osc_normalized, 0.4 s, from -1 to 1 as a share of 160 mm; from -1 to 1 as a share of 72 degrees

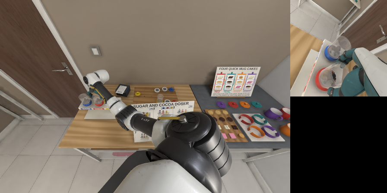R 651 -198 214, 0 -1 -100, 87 50 -1, 57, tips 15 11 124, 24 82 125, 7 82 125, -10 40 66, -22 39 59. Base. Head -49 47. Camera 45 -64 757, 45 -51 -73, -75 -66 0

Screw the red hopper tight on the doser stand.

[0.004, 0.001, 0.001, -0.006, -0.003, -0.111, 0.22, 0.001, 0.051, -0.006, -0.003, -0.022, -0.006, -0.001, -0.026, -0.005, 0.000, 0.000, 0.000, 0.000, 0.000, 0.000, 0.000, 0.000, 0.000, 0.000, 0.000]
